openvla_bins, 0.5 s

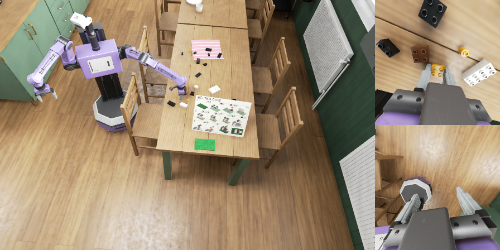R -1052 -202 1841, -4 55 84, -94 27 -22, 94. L -61 -250 2153, -4 54 84, 13 84 -53, 32. Base. Camera 2431, 4 -55 -84

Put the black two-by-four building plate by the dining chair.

128 128 128 128 128 128 255 130 115 111 127 130 129 227 128 128 128
